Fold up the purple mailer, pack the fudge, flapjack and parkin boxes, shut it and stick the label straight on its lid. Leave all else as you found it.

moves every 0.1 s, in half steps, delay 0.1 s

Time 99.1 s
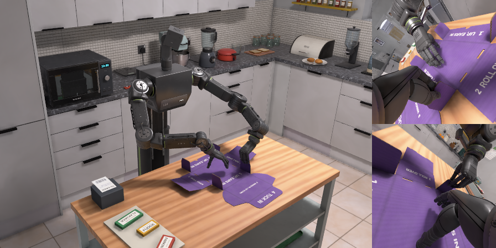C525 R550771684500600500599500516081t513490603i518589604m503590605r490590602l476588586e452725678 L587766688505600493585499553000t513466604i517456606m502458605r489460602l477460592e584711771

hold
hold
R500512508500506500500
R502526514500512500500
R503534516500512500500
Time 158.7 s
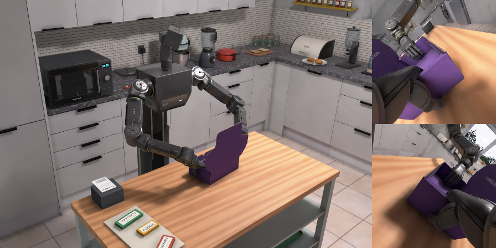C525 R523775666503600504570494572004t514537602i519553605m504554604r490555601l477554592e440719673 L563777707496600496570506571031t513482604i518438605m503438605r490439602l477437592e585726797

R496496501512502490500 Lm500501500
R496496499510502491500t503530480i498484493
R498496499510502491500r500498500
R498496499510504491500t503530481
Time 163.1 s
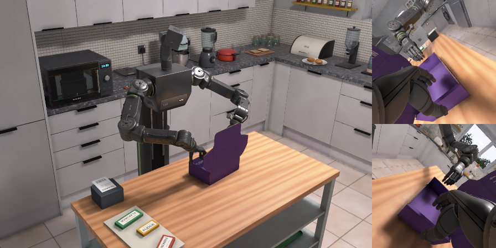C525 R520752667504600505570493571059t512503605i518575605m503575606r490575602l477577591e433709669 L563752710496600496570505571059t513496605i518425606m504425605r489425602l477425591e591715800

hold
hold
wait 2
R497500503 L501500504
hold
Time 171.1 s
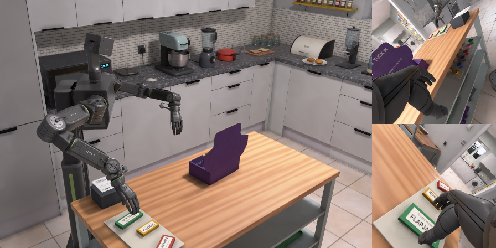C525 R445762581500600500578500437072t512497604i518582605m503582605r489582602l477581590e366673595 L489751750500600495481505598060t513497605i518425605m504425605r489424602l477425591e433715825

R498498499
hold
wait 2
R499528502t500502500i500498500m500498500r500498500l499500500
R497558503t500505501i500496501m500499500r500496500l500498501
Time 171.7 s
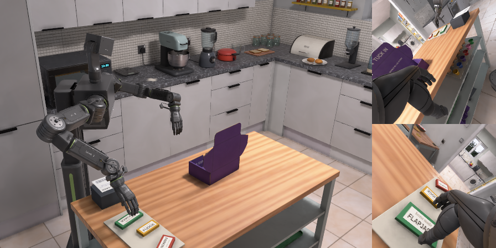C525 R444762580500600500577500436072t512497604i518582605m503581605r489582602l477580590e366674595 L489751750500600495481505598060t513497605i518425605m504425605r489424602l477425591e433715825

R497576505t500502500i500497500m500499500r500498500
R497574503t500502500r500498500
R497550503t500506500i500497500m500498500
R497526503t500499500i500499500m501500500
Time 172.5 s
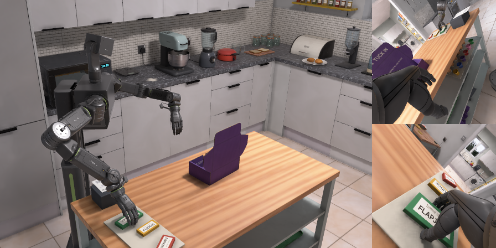C525 R444776581500600500577500436060t513504604i518574605m503579605r490577602l477577591e370681593 L489751750500600494481505598060t513497605i518425605m504425605r489424602l477425591e433715825

Ri500494500m500488500r500489500l500495500
Rt500499500i499500500m500499500r500496500l500498500
Rt500505500i500498500m500504500r500499500
Rt500512499i500495500m500504500
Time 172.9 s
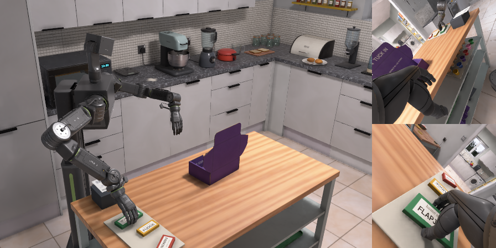C525 R444776580500600500577500436050t513507605i518569605m503570605r489568602l477569592e370681593 L490751750500600495481505598060t513497605i518425605m504425605r489424602l477425591e433715825

Rt500514499i500494500m500499500r500498500
Rt500512499m500497500
Rt500513498i500490499m500494499l500498500
Rl500497500
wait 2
R504470507
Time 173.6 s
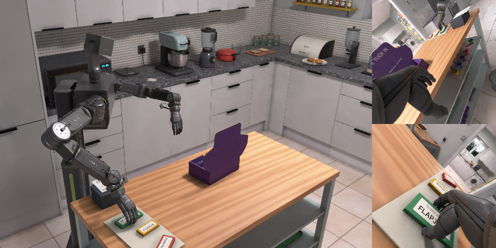C525 R444776580500600500577500436047t513510604i518569605m503569605r489569603l477566592e370681593 L490751750500600495481505598060t513497605i518425605m504425605r489424602l477425591e433715825

R511440515500496500500
R524424532500490500500
R537426547498482501500
R556442569500474500500
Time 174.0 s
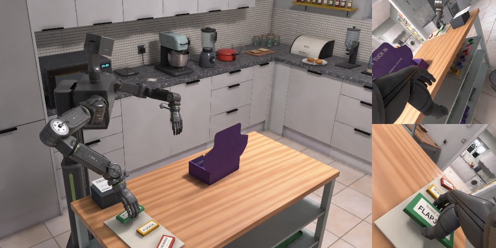C525 R448766584500600500579500439047t513509604i518569605m503569605r489569603l477566592e369676594 L489751750500600495481505598060t513497605i518425605m504425605r489424602l477425591e433715825

R569456584500468500500
R581468597500462500500
R588474603500460500500
R589478607500460500500
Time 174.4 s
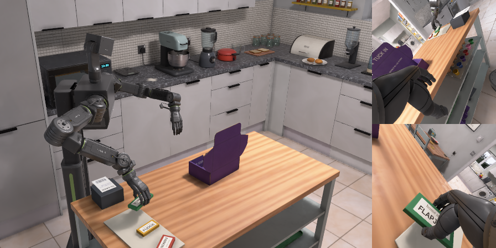C525 R458761596500600500588500453047t513509604i518569605m503569605r489569603l477566592e374676592 L490751750500600495481505598060t513497605i518425605m504425605r489424602l477425591e433715825

R589478609502460499500
R590478611502460499500
R592478610501458498500
R592478610499458498500
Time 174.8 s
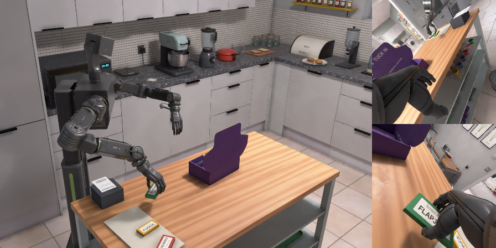C525 R475757616499600500597501477047t513509604i518569605m503569605r489569603l477566592e391681590 L490751750500600495481505598060t513497605i518425605m504425605r489424602l477425591e433715825

R591478608499458498500t501514499m500498500r501497499
R591478608500458500500
R591478608500460500500
R589478609502460499500e612526527
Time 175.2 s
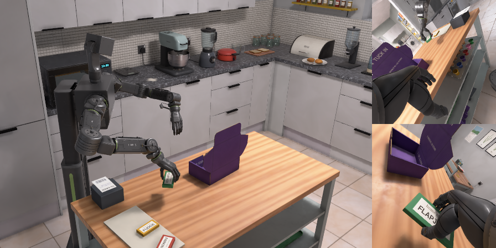C525 R490754633499600500600501500047t514510605i518569605m503569605r490569602l477566592e408687591 L490751750500600495481505598060t513497605i518425605m504425605r489424602l477425591e433715825

R591478608501460498500e615520536
R593480606501458498500e616514544
R594484605499458498500
R596488603499458498500
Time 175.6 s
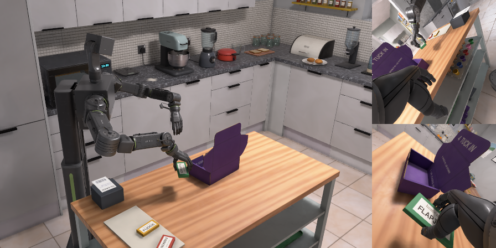C525 R506752650499600500597501523047t514510605i518569605m503569605r490568602l477566592e427690597 L490751750500600495481505598060t513497605i518425605m504425605r489424602l477425591e433715825

R600492602499460498500
R601498599501460498500
R604502596501460498500
R606504594501460498500
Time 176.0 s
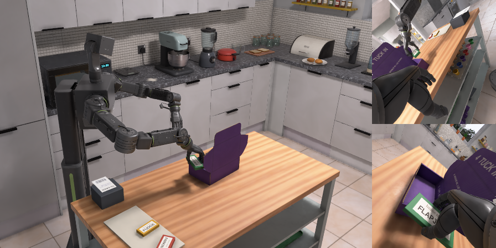C525 R520751664499600500591501542047t514510605i518569605m503569605r490568602l477566592e440692606 L490751750500600495481505598060t513497605i518425605m504425605r489424602l477425591e433715825

R606504594499460498500
R607504593499460498500
R600504589499462498500t499514498i499491499r500497500
R572504564501472498500
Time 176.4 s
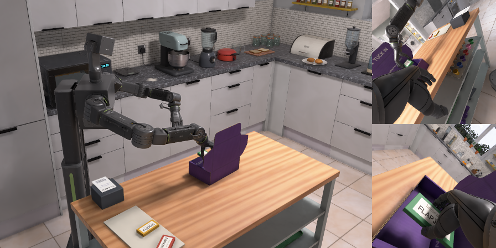C525 R540752681499600499577501564047t514510605i518569605m503569605r490568602l477566592e460696629 L490751750500600495481505598060t513497605i518425605m504425605r489424602l477425591e432715825

hold
hold
hold
hold
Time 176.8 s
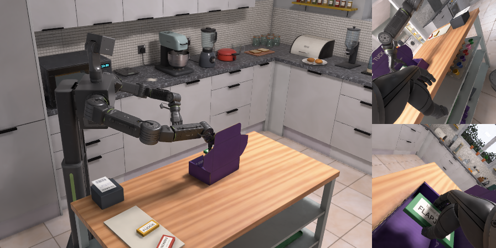C525 R545753686500600500572500569047t513510604i517569605m503569605r490569602l477566592e463698636 L489751751500600494481505598060t513497605i518425605m504425605r489424602l477425591e432715826

hold
R498542501e503516516
R498582499500498500500e502538529
R498608499e502554541
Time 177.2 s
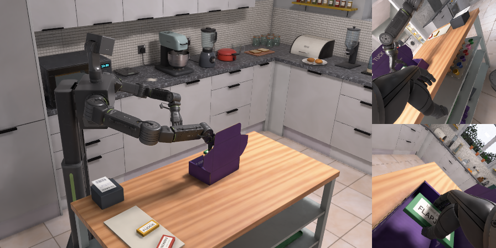C525 R545756686500600500572500569047t513510604i517569605m503569605r490569602l477566592e463698637 L490751751500600494481505598060t513497605i518425605m504425605r489424602l477425591e432715825

R497610497e499560546
R495594497499498498500e501552544
R496576499t500510499i500493499r500498500
R494546500t500503500i500498500m500499500r500499500
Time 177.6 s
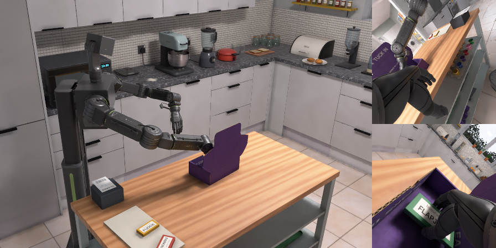C525 R545773686500600500571500570047t513510604i517569605m503569605r490569602l477566592e463706643 L490751751500600494481505598060t513497605i518425605m504425605r489424602l477425591e432715825

R496522499t500499500i500501500m500501500r500501500l500501500
R496506499500500500500t500499500i500501500m500502500l500502500
Rt500499500i500502500m500502500r500502500l500503500
Rt500499500i500503500m500503500r500503500l500503500
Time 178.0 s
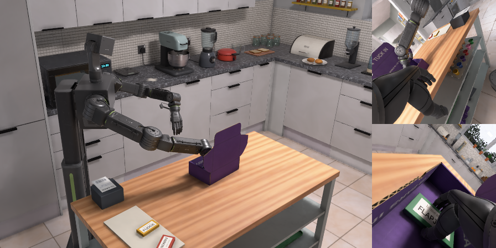C525 R545777686500600500571500570051t513507604i517570605m503571605r489570602l477567592e463710645 L489751751500600494481505598060t513497605i518425605m504425605r489424602l477425591e432715825

Rt500495500i500506500m500506500r500506500l500506500
Ri500506500m500507500l500508499
Rt500497500i500505500m500507500
Ri500501500l500503499
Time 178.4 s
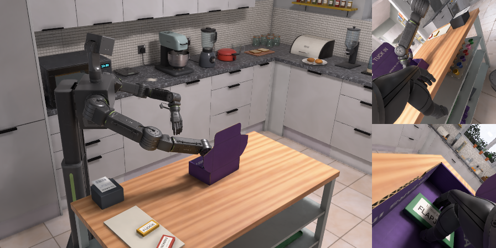C525 R545777686500600500571500570062t513503605i517577605m503577605r489576602l477576591e463710646 L490751751500600494481505598060t513497605i518425605m504425605r489424602l477425591e432715825

Rm500504501l500502500
Ri500499500
Rm500502501
Rm500501500
Rm501500500
Rm500499500
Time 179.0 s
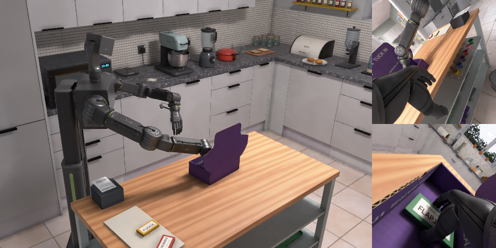C525 R545777686500600500571500570063t513502605i517576605m503580605r489576602l477577591e463710646 L489751751500600494481505598060t513497605i518425605m504425605r489424602l477425591e432715825

Rm500498500
R498486499
R498460499m500498500
R496426501m500498500
R494396500m500498500
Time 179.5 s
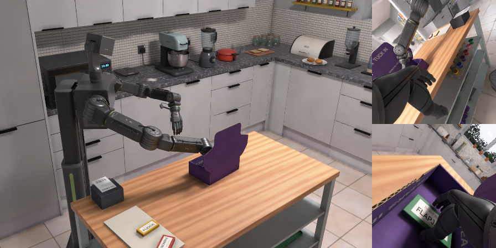C525 R545772686500600500571500570062t513502605i517576605m503577605r489576602l477577591e463707643 L490751751500600494481506598060t513497605i518425605m504425605r489424602l477425591e432715825

R484386494500502500500
R469392480500506500500
R446416460500512500500r500501500l500501500e468442409
R423444438500518500500e449450392
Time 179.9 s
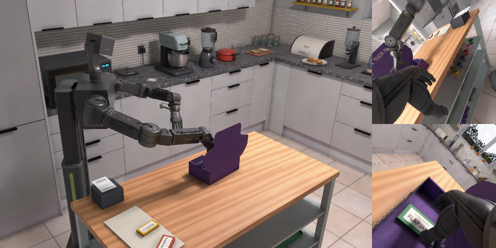C525 R543757684500600500572500569061t513502605i517576605m503576605r489576602l477578591e462700636 L490751751500600494481506598060t513497605i518425605m504425605r489424602l477425591e432715825

R405468420501522502500t500499500i500501500m500501500r500501500
R391482410501524502500r500501500
R388488404501526502500r500501500l500501499
R385492403501526502500
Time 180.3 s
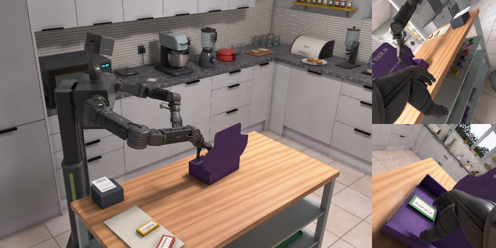C525 R526751670501600499581500558063t513502605i517577605m503577605r489577602l477577591e448692613 L489751750500600494481506598060t513497605i518425605m504425605r489424602l477425591e432715825

R390494399501528502500t500499500i500501500m500501500r500501500l500502499
R399496395501528502500
R413500386501528502500t500499500m500501500r500501500
R427504376501526502500
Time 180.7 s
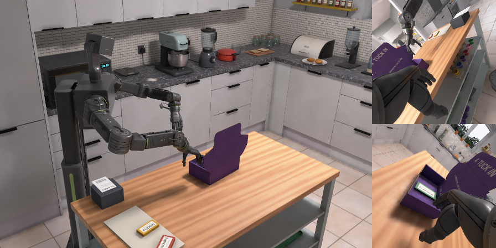C525 R511750655501600500588499547064t513501605i517578605m503578605r489578602l477576591e434690602 L489751750500600494481506598060t513497605i518425605m504425605r489424602l477425591e432715825

R439506368501526502500t500499500i500501500m500501500r500501500l499504499
R444508364501526502500
R450508361500528500500t500499500i500501500m500501500r500501500
R451508360500528500500
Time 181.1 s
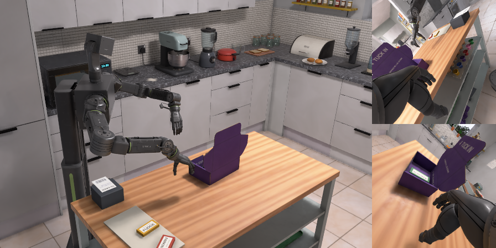C525 R502751634500600501594500533066t513500605i517579605m503579605r489579602l477580590e417688593 L490751750500600494481505598060t513497605i518425605m504425605r489424602l477425591e433715825

R453506359498528501500t500499500i500501500m500501500r500501500l500501500
R452506362498526501500
R454506361498526501500t500499500i500501500m500501500r500501500l500501500
R454506361498526501500m500501500
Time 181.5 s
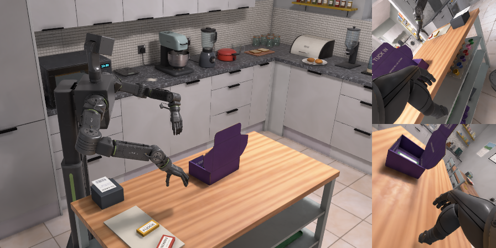C525 R493753608500600500599500516068t513499604i517580605m503580605r489580602l476580590e401684590 L489751750500600494481505598060t513497605i518425605m504425605r489424602l477425591e433715825

R454506361498528501500t500499500i500501500m500501500r500501500
R454506361500528500500m500501500e460496498 Le500500500
R452506362500528500500t500499500i500501500m500501500r500501500l500501500
R454506361500528500500
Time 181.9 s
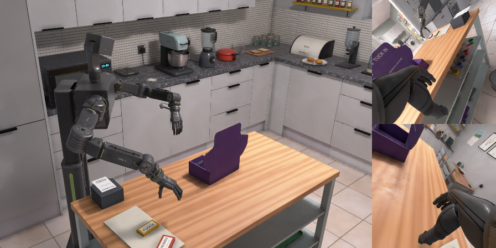C525 R487754588500600500600500503070t513498604i517581605m503580605r489581602l476581589e396682590 L490751750500600494481505598060t513497605i518425605m504425605r489424602l477425591e433715825

R452506362498528501500i500501500m500501500r500501500
R454506361498528501500
R463510365498528501500t500499500m500501500r500501500l500502499
R479514368498528501500
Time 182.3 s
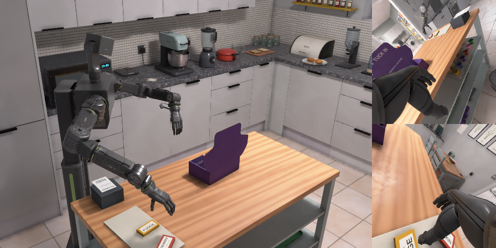C525 R480756566500600501599500487072t513497604i517582605m503581605r489582602l476581589e392683590 L490751750500600494481505598060t513497605i518425605m504425605r489424602l477425591e433715825

R509524378498526501500t500499500i500501500m500501500r500501500
R543534387498526501500
R555534412498522499500
R545522447
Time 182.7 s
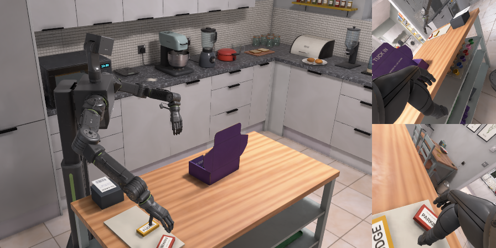C525 R483761544499600501596501472074t513496604i517583605m503582605r489583602l477582589e407687591 L489751750500600495481505598060t513497605i518425605m504425605r489424602l477425591e433715825

hold
hold
hold
hold
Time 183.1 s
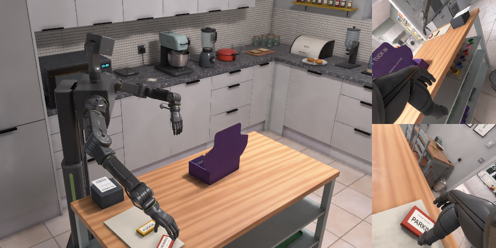C525 R486762541500600500595500469074t513496604i517583605m503582605r489583602l477582589e413689592 L489751750500600495481505598060t513497605i518425605m504425605r489424602l477425591e432715825

R499530504t500502500i500498500m500499500r500499500l500501500
R497558505500498500500t500505501r500496500l500498501
R497576505500496500500t500502500m500498500r500499500l500498501
R495572504t500502500m500499500r500498500
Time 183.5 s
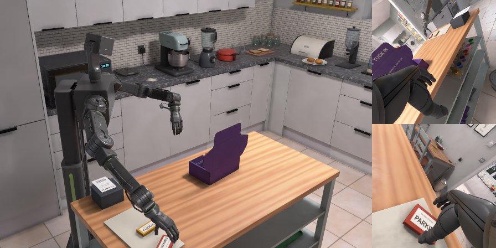C525 R486767541500600500595500469070t513499605i517581605m503582605r489580602l477581589e415691593 L490751750500600495481505598060t513497605i518425605m504425605r489424602l477425591e433715825

R495550504t500507501i500497501m500498500
R495528504t500501500i500499500m500499500
R497508503t500505500i500497500m500498500
Rt500498499i500501499m500498500r500498500l500498501
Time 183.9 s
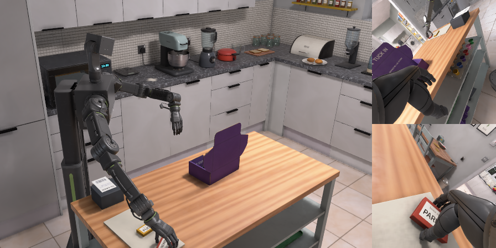C525 R486776541500600500596500470065t513502605i517579606m503580605r489579602l477580590e419698595 L490751750500600495481505598060t513497605i518425605m504425605r489424602l477425591e433715825

Rt500503500i500496500m500492500r500493500l500493502
Rt500508500i500490500m500488500r500489500l500489502
Rt500511500i500488500m500488500r500489500l500493501
Ri500491500m500495500r500495500l500496500
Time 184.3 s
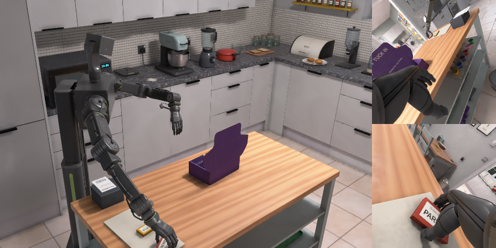C525 R486776541500600500596500470052t513507605i517572606m503571605r489571602l477570592e419698596 L490751750500600495481505598060t513497605i518425605m504425605r489424602l477425591e433715825

Rt499500500i500501500m500500499r501500500
Rt500507500i500499500m500499500r501499500
Rt500513499i500497500m500498500
Rt500514499i500495500m500497500
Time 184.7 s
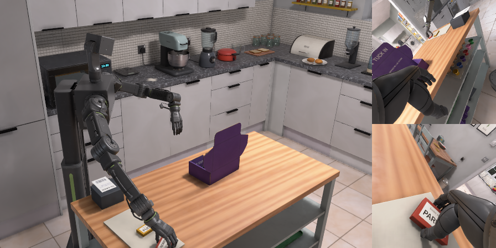C525 R486776541500600500596500470051t513507605i517571606m503570605r490570603l477568592e419698595 L490751750500600495481505598060t513497605i518425605m504425605r489424602l477425591e433715825

Rt500514498i500493499m500495499l500498500
Ri500492499m500494499l500497500
hold
Rl501500500
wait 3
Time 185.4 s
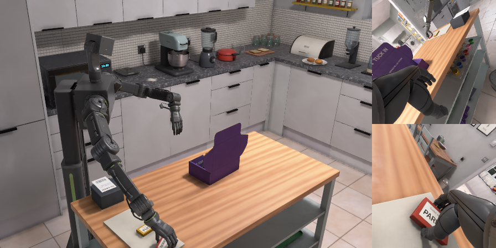C525 R486776541500600500596500470049t514508604i517570605m503569605r490569603l477568592e419698595 L490751750500600495481505598060t513497605i518425605m504425605r489424602l477425591e433715825

hold
R497496503
hold
Rt499514499i500494500m501496500r500498499l499500500
hold
R499496502
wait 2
R497462505
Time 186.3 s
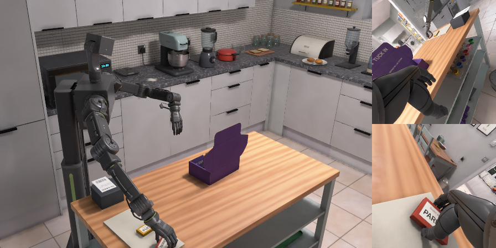C525 R486776542500600500596500470050t513508604i517570605m504570605r490570602l477568592e419698595 L490751750500600495481505598060t513497605i518425605m504425605r489424602l477425591e433715825

R492426509500498500500
R477404521500494500500
R460406541500490500500
R450422569500484500500
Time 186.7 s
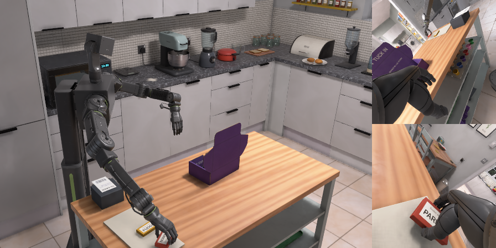C525 R485766543500600500596500472050t513508604i518570605m504570605r490570602l477568592e409688591 L490751750500600495481505598060t513497605i518425605m504425605r489424602l477425591e433715825

R453438594500480500500
R478456613500476500500
R505470628502474499500
R528482636502472499500m500495499r499498500l501499500
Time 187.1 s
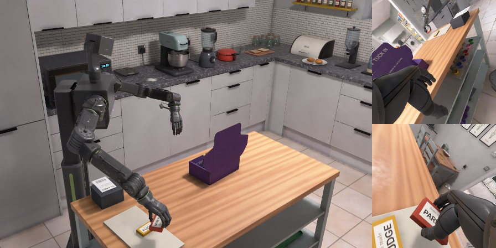C525 R479757555500600499598500481050t513508604i518570605m504570605r490570602l477568592e395683590 L489751750500600495481505598060t513497605i518425605m504425605r489424602l477425591e433715825

R540488638502472499500
R545490641502474499500
R545490641502474499500
R545490641502474499500
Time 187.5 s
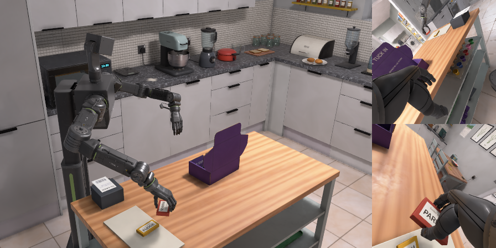C525 R484755576500600500600500496050t513508604i517570605m504570605r489570602l477568592e394682590 L490751750500600495481505598060t513497605i518425605m504425605r489424602l477425591e433715825

R544490639500474500500
R544490639500474500500
R544490639500474500500
R544490639502474499500
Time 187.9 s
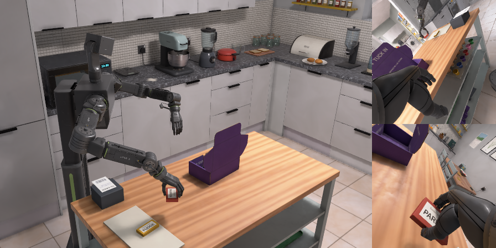C525 R492754599500600500599500510050t513508604i517570605m504570605r489570602l477568592e399683590 L490751750500600495481505598060t513497605i518425605m504425605r489424602l477425591e433715825

R544490639502474499500
R544488639502474499500
R544490639500474500500
R542488640500474500500
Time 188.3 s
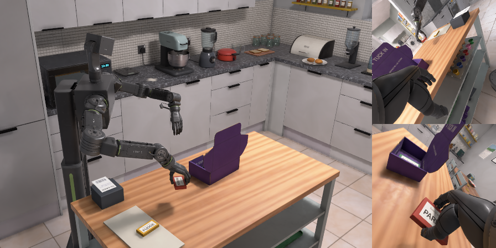C525 R499752621500600500597500524050t513508604i517570605m504570605r489570602l477568592e409687591 L490751750500600495481505598060t513497605i518425605m504425605r489424602l477425591e433715825

R540488640500474500500
R540488638500474500500
R542490633501474498500
R558494623501474498500
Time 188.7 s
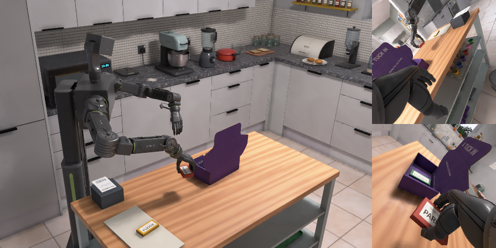C525 R507751643499600500592501538050t513508604i517570605m504570605r489570602l477568592e423691596 L490751750500600495481505598060t513497605i518425605m504425605r489424602l477425591e433715825

R574498613501474498500
R592500604500474500500t499514499r501498500l499500500
R601502599500474500500e609518592
R604504596500474500500e606512604
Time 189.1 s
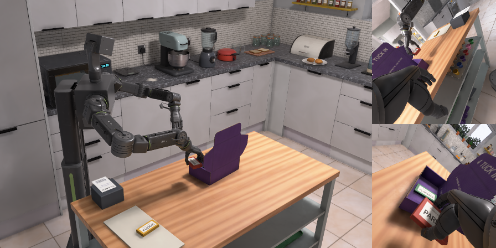C525 R518751662500600500586500551050t513508604i517570605m504570605r489570602l477568592e439696605 L490751750500600495481505598060t513497605i518425605m504425605r489424602l477425591e433715825

R606504595499474498500
R608504595499474498500
R602504590501476498500
R572502566501484498500
